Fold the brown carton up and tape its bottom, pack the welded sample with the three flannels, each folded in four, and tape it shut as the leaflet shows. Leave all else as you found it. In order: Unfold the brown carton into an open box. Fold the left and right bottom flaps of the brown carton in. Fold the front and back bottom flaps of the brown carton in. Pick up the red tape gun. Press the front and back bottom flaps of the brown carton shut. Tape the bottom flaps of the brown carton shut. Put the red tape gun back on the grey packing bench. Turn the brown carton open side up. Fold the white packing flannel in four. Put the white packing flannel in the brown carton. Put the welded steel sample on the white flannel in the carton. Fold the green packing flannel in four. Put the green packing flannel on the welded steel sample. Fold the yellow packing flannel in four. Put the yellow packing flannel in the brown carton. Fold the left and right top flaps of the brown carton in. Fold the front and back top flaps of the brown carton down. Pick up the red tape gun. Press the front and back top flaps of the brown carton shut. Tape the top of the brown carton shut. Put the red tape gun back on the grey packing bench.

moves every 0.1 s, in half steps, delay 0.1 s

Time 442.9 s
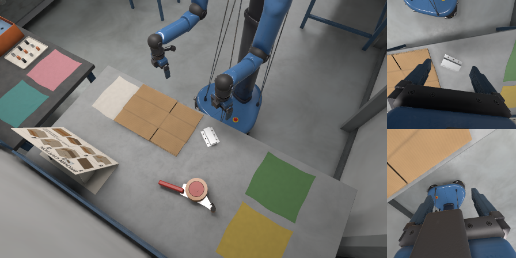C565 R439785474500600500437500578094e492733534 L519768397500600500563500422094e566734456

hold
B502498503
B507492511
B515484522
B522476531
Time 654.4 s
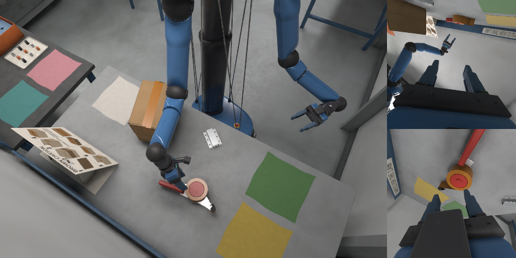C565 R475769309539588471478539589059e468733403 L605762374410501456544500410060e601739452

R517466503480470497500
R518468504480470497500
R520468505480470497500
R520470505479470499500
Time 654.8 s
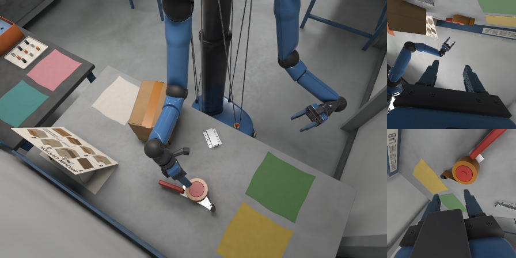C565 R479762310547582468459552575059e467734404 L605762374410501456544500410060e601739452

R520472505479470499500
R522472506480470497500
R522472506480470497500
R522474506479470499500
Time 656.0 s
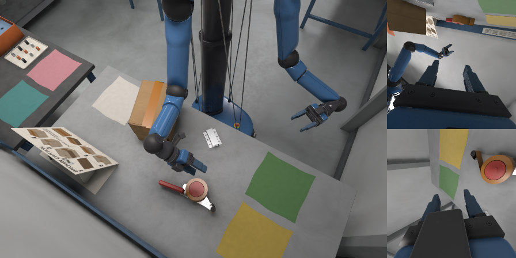C565 R493746315571566474433574506059e468734404 L605762374410501456544500410060e601739452

R526482511479472496500
R526484511480472495500
R525484513478472494500
R525484513478472494500
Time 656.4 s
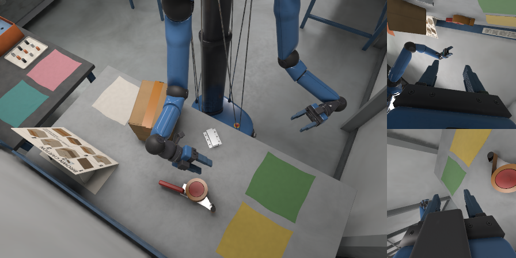C565 R500741318579559481438574475059e468733403 L605762374410501456544500410060e601739452

R524484515479472492500
R525486516479472492500
R527486514477472491500
R525486513477472491500
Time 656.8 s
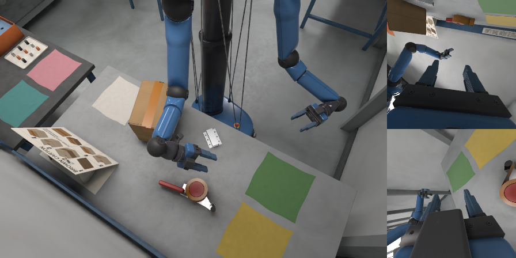C565 R505738321585552489451571450059e469733402 L605762374410501456544500410060e601739452

R524486515477474491500
R525488516479474489500
R525488516480474487500
R524488515478474486500
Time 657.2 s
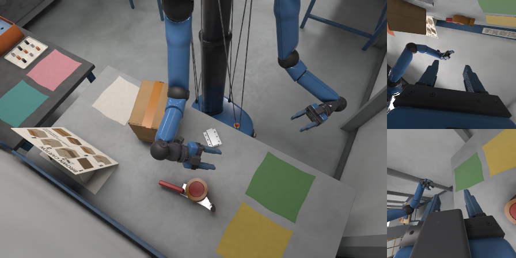C565 R511735324590544500469564430059e470732400 L605762374410501456544500410060e601739452

R524488515478476486500
R524488515479476485500
R523490516477476484500
R524490518477478484500
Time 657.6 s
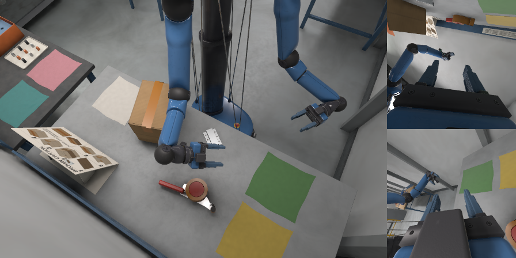C565 R517733327593534511490553416059e471731398 L605762374410501456544500410060e601739452

R524490518478478482500
R523488516479478480500
R523488516479478480500
R523490516480480478500
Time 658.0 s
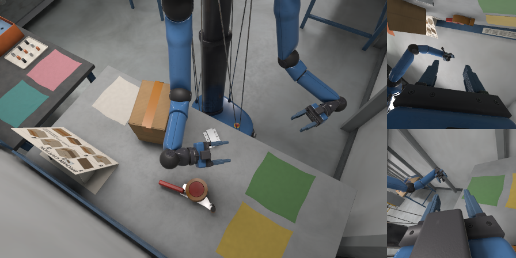C565 R522730331595524522512537408059e472730397 L605762374410501456544500410060e601739452

R523492516481480477500
R523490516480482476500
R523490516480484476500
R520492517483484478500
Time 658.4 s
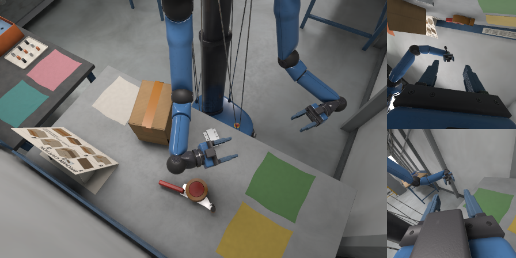C565 R527728335593512534531518407059e475729394 L605762374410501456544500410060e601739452

R518492513487486480500
R512494507489492484500
R507496507493496489500
R504498505
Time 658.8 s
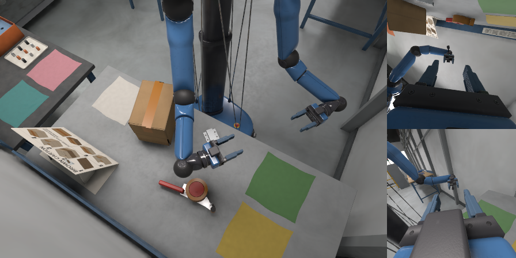C565 R531727337591501542542502409059e477728393 L605762374410501456544500410060e601739452

hold
R500498500
hold
hold
B497497495
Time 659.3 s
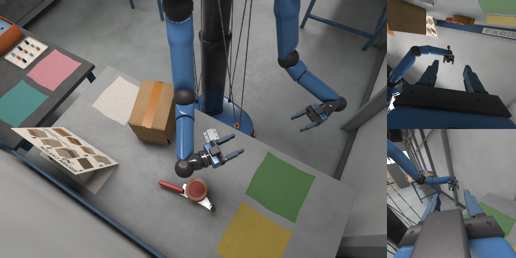C565 R532726338590500543543500410059e477728393 L605762374410501456544500410060e601739452

B492492486
B487486477
R490498505498498499500 B482481469
B477476460
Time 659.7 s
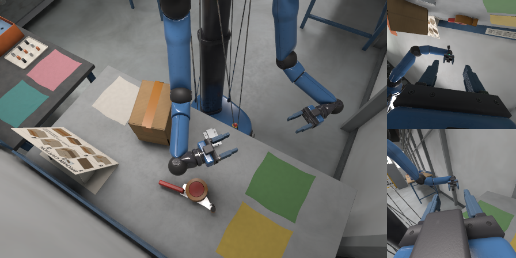C565 R523727339592500539539501408059e470728397 L598762372408501460540500408060e596739451

B473472453
B469468447
B466466442
B464465438
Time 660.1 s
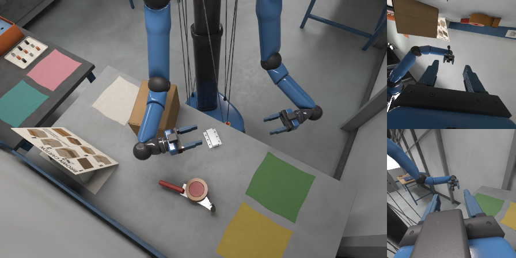C565 R493727348596500529529500404059e444728413 L571762372404501471529500404060e577739450

B463464436
B462463436
B463463437
R502498501 B464465439
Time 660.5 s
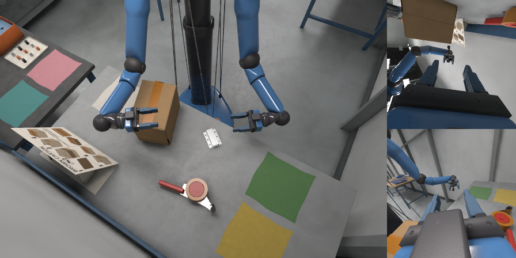C565 R444727372600500507507500400059e414728442 L525762378400501493507500400060e551739452

B467467442
B470470447
B474473454
B478477461
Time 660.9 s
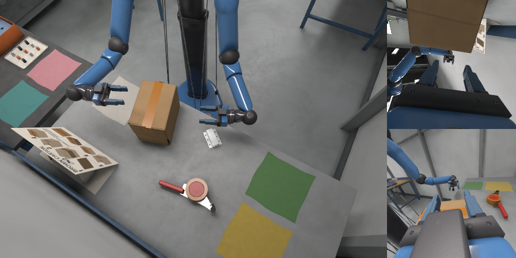C565 R408726399599500489489500401059e391728474 L489761391401501511489500401060e528739458

B483482469
B488487478
B493492488
hold
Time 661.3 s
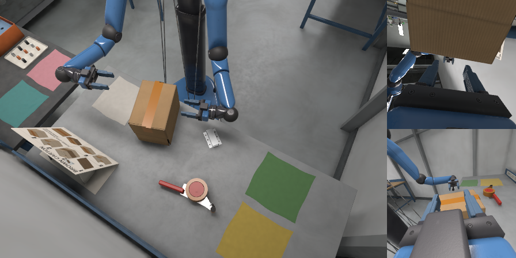C565 R391726417598500479479500402059e382728493 L471761401402501521479499402060e516739464

hold
hold
R501506498e500508500 L501508498e500508500
R498520503e500522500 L498520503e500522500
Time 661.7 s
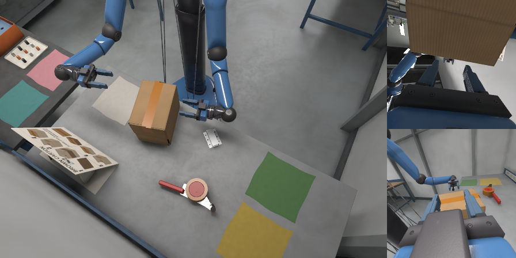C565 R390727417598500479479500402059e381728494 L470762401402501521479500402060e515739464

R497536505e500536500 L498534503e500534500
R499548502e500540500 L499546502e501540498
R501552498e500542500 L501552498e499540497
R501544498e500540500 L501546498e501540498
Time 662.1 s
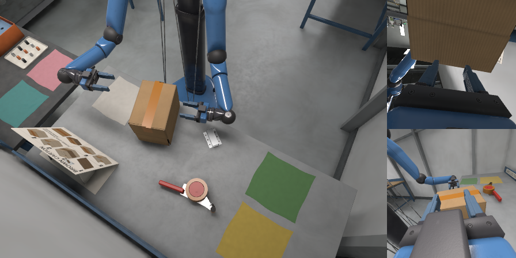C565 R390734418598500479479500402059e381734494 L470769401402501521479500402060e515745464

R501538498e500540500 L501538498e500540500
R500538500e500540500 L500536500e500540500
R499534502e500540500 L499534502e499542502
R499520502e500536500 L499520502e499536506
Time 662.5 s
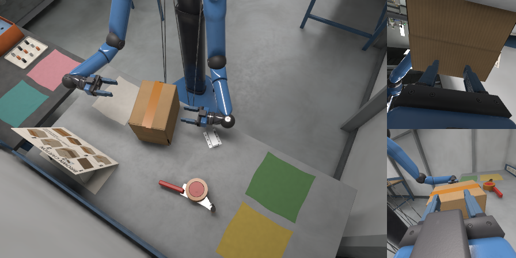C565 R390743417598500479479500402059e381743494 L470778401402501521479500402060e516754464

hold
hold
R502500501
hold
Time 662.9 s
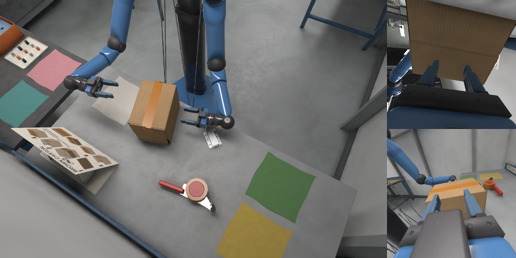C565 R390746417598500479479500402059e381748494 L470782401402501521479500402060e515759464

hold
R503510499 L497502501
R508522498 L493502503
R515536495 L489500503
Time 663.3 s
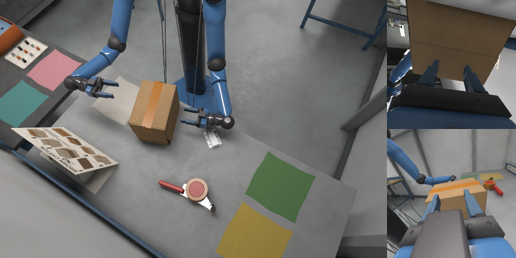C565 R390748418598500479479500402059e381748494 L469782401402501521479500402060e515759464

R519546493500498500500 L486500503500498500500
R524556491 L482500503
R528562489500498500500 L480500502
R528566489 L482500503502498501500
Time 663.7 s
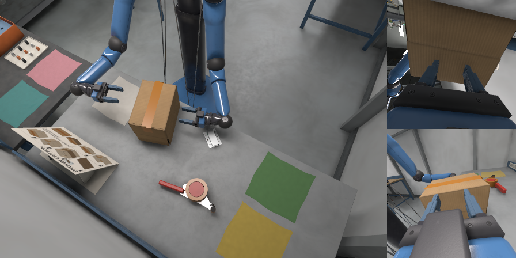C565 R394758416598500480480500402059e382748493 L466782402402501520479500402060e514759466

R525566490502498501500 L482502503
R528564489 L481502505499498502500
R531562488499498502500 L481500505
R536552492 L482500503500498500500
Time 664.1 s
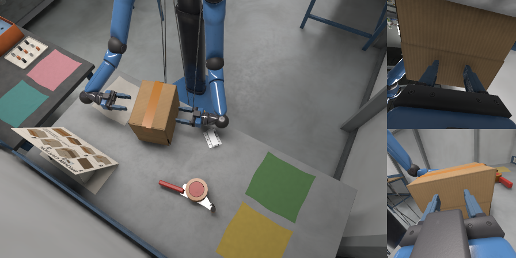C565 R400770414598499481481500402059e383745488 L462782402402501520480500402060e513760467

R537536493 L485500502
R532524494 L489500503
R524516496 L492500502
R514508497 L494500501
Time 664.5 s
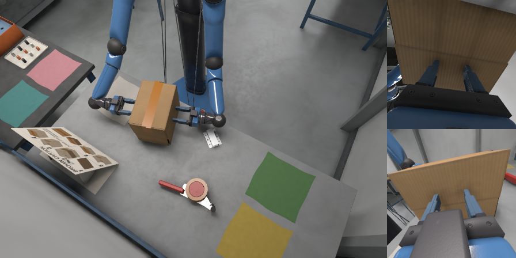C565 R408781412598500482482500402059e384743484 L458782403402500518482500402060e512760469

R506502499 L497500501
R503500499 L494500501
R507500500 L493500503
R507498500 L493500503
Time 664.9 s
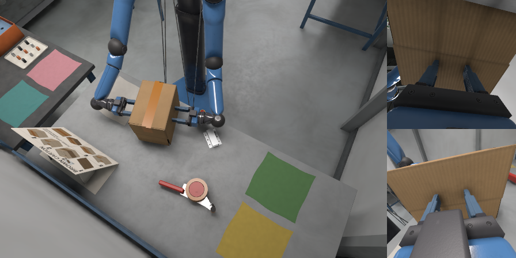C565 R411782411598500482482500402059e385743483 L457782403402500518482500402060e512760469

R507498500 L493500503
R510498499 L492500502
L490500501
R511500497 L489500503500500500500
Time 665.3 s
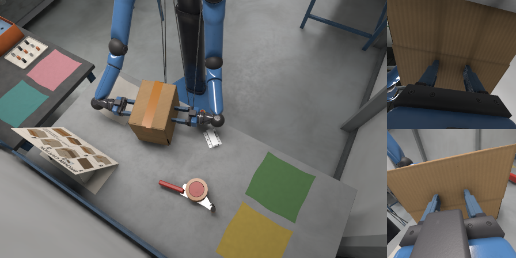C565 R411782411598500482482500402059e385743484 L457782403402500518482500402060e512760469

L491500504
hold
hold
R512494500 L491494504
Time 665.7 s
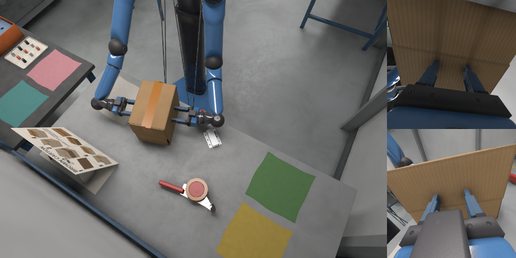C565 R411782411598500482482500402059e385743484 L457782403402500518482500402060e512760469

R512488500 L491488504
R512480500 L491480504
R512474500501500498500 L491474504502500501500
R512468500509500496500 L491468504508500498500
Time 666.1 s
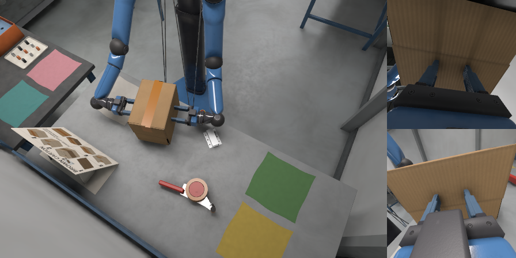C565 R411780411598500482482500402059e386745486 L457780403402500518482500402060e512761470

R512464500517500496500 L489464503517500496500
R512464500521500497500 L489464503521502497500
R512466500522502495500 L489466503524502496500
R512468500528502494500 L490468501526502495500
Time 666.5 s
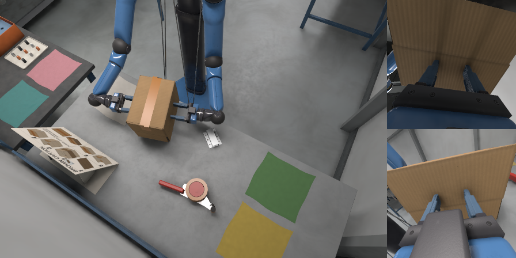C565 R411773411598501481481511402059e388748490 L457773403402500519481511402060e512761471

R512470500533502492500 L490470501532502494500
R512472500533502492500 L489472503533502492500
R512474500533502492500 L489472503533502492500
R512480500533502492500 L489480503535502493500
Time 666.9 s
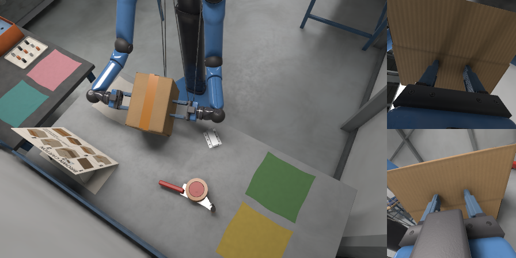C565 R411766412598500480481534408059e390750493 L457766402402500520481534408060e512761470

R512488500533502492500 L489488503533502492500
R512492500533502492500 L489492503533502492500
R512492500533502492500 L490492501533502492500
R512492500533502492500 L490492501533502492500
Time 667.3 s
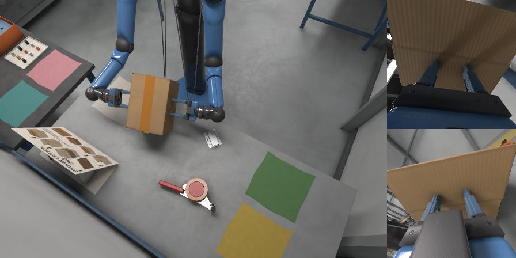C565 R411763412598500478482557420059e391752495 L457763402402500521483557420060e512761469

R512492500533502492500 L489494503533502492500
R512494500534502491500 L489496503533502492500
R512498500534502491500 L489498503533502492500
R510500499533502492500 L489500503533502492500
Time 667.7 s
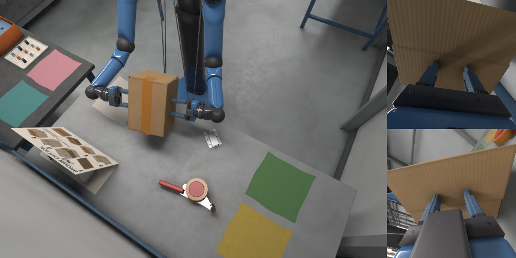C565 R411762412597500477485577438059e391752496 L456762402403500523485577438060e512760468

R510500499533502492500 L489500503533502492500
R512500500534502491500 L489500503534502491500
R512500500534502491500 L491500504534502491500
R512502500533502492500 L491502504533502492500
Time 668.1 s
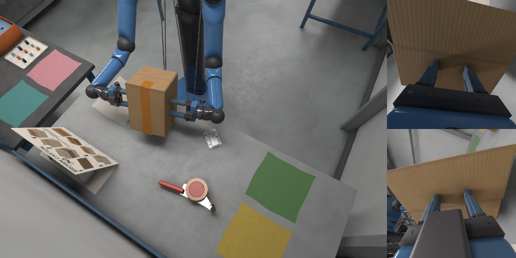C565 R411762413597500475490591460059e392753497 L456762401403500524490591460060e512760467

R512502500533502492500 L489502503533504492500
R512502500534502491500 L489502503534504491500
R512502500534502491500 L489502503534502491500
R510502499532502489500 L489502503531502491500
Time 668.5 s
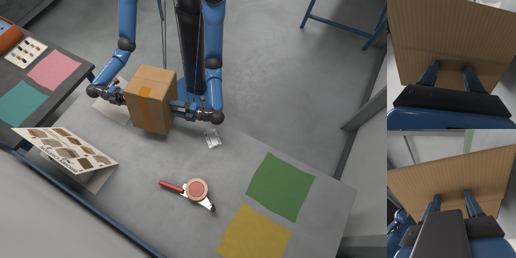C565 R411762413597500474495598481059e392754499 L456763401403500526495598481060e512760466

R512502500532502489500 L489502503531502491500
R512502500534502491500 L491504504534502491500
R513504498534502491500 L491506504534502491500
R511506497532502489500 L489506503532504489500
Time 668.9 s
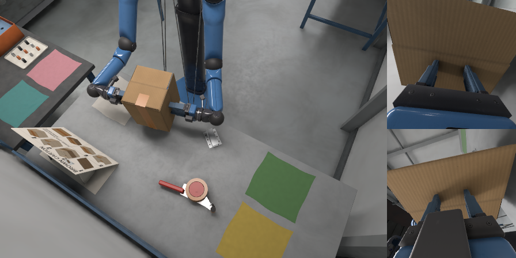C565 R411763414596500472503599510059e393754500 L456763401404500527503599510060e511759465

R510506499532502489500 L489506503532504489500
R512506500532502489500 L489506503532502489500
R512504500532502489500 L491506504532502489500
R512504500532502489500 L491506504532502489500
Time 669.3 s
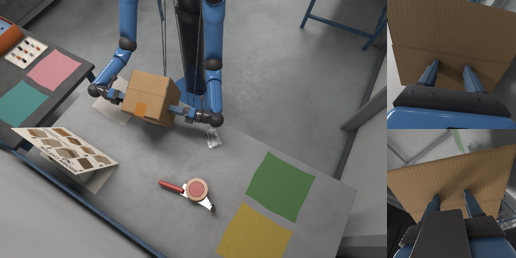C565 R411765414596500471510593534059e393755501 L456765400404500529510593534060e511759463

R512506500532502489500 L491506504532502489500
R510508499532502489500 L489508503532502489500
R510512499532502489500 L489512503532502489500
R510514499532502489500 L489514503532502489500
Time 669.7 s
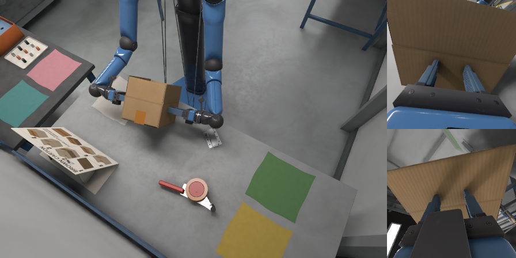C565 R411767414595500469518581556059e394755502 L456767400405500530518581556060e511758462

R510514499532502489500 L491516504532502489500
R512516500533502488500 L491516504532502489500
R512516500533502488500 L491516504532502489500
R510518499532502489500 L489518503532502489500
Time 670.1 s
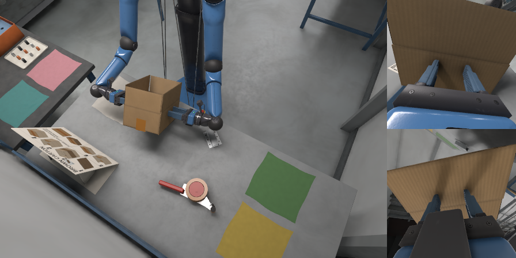C565 R411770415595500468525563574059e394756502 L456770400405500532525563574060e511758460

R510522499532502489500 L489522503532502489500
R510526499533502488500 L491524504533502488500
R512528500533502488500 L491526504533502488500
R512528500532502489500 L491528504532502489500
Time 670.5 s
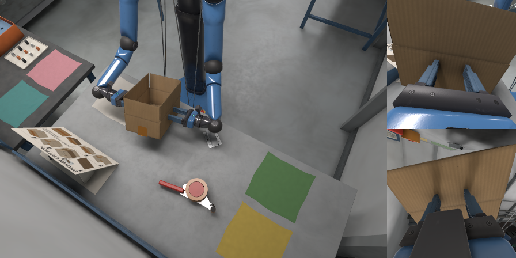C565 R411775415594500467531540586059e394756503 L455775400406500533530540586060e511757458

R510528499531502488500 L491528504531502488500
R511530497528502489500 L489530503528502489500
R511532497527502491500 L489534503527502491500
R510534499524502491500 L491536504524502491500
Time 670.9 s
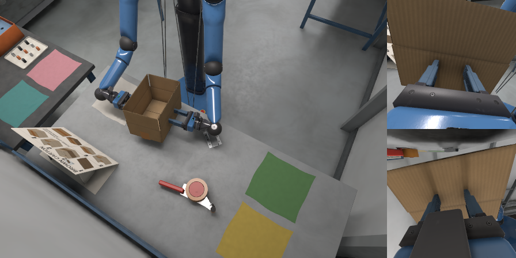C565 R412781415594500465534516593059e393755502 L455781399406500535534516593060e511755455

R510534499521500492500 L490534505521502492500
R509532496512500496500 L490532505513500494500
R511528497506500499500 L491528504
R511520497 L491522504
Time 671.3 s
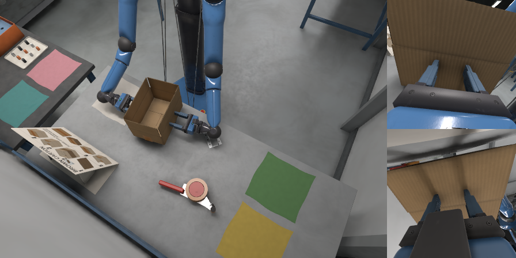C565 R412788416594500465535501594059e392754499 L455788399406500535535501593060e511753450

R511514497 L490514505
L490508505
R511502497
hold
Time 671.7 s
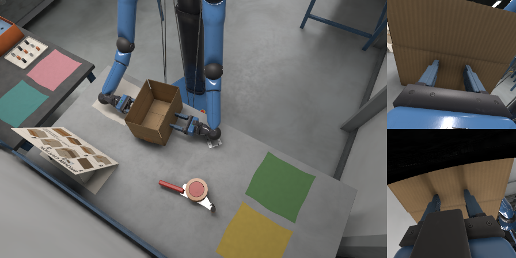C565 R412792416593500464536500593059e391753497 L455792399406500535535500594060e511751447

hold
B499500499
B499501499
B500502498
B500504497
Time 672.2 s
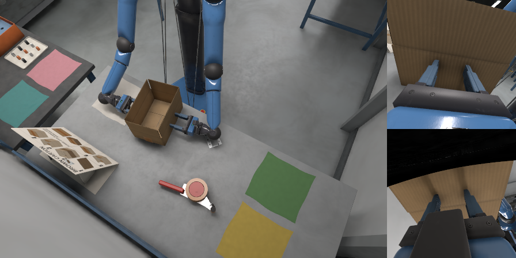C565 R412792416593500464536500593059e391753498 L455792399407500536536500593060e511751447

B500506497
B499507497
B499508496
B499509495
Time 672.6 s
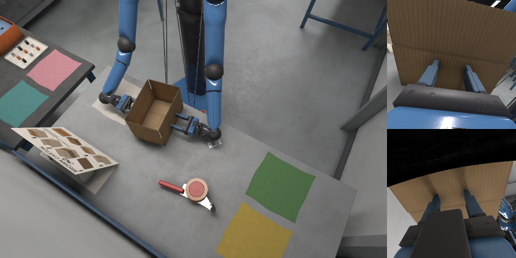C565 R412792416593500463537500593059e393753498 L456792399407500536536500593060e512751446

B500509495
B500509494
B499510494
B499510494
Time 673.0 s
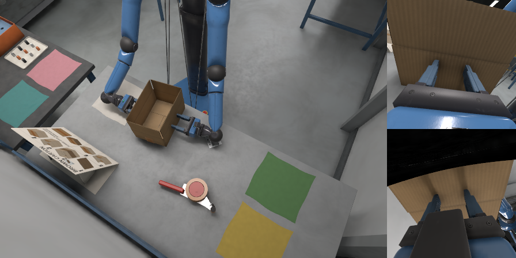C565 R414792415593500462538500593059e396753498 L458792398407500538538500593060e514751444

B499510494
B499510495
B499509495
B500508495
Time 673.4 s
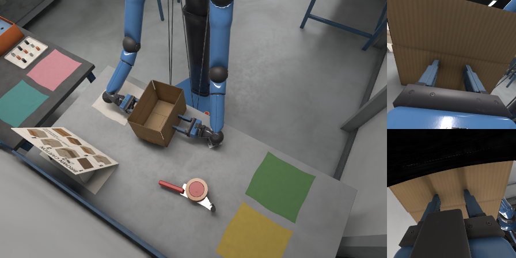C565 R417792415592500460540500592059e400753497 L460792396408500540540500592060e517751442

B500507496
B500506497
B500505497
hold
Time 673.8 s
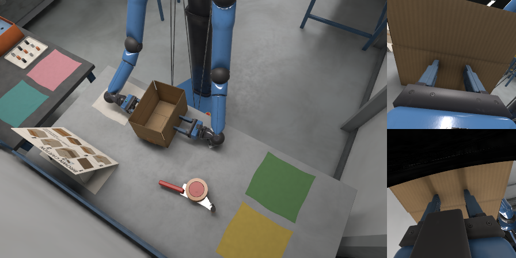C565 R418792414591500459541500591059e402753497 L461792395409500541541500591060e519751440

B499502499
hold
B500501499
B500502499
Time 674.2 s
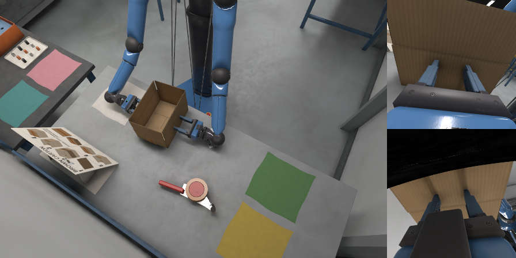C565 R419792414591500459541500591059e403753497 L461792395409500541541500591060e520751440

B500504498
B500506497
B500507496
B499508495
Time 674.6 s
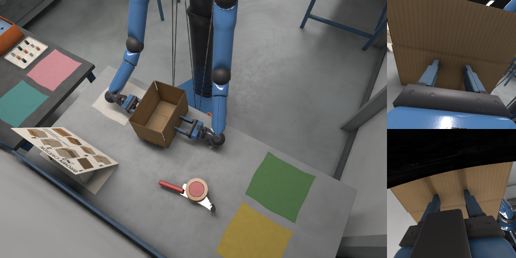C565 R419792414591500458542500591059e404753497 L462792395409500542542500591060e521751439

B499508495
B499509495
B499510494
B499510494
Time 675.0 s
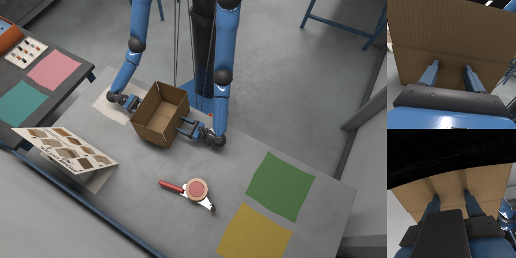C565 R421792414590500457543500590059e407753497 L463792394410500543543500590060e523751437

B500510495
B500510495
B499509494
B499508495
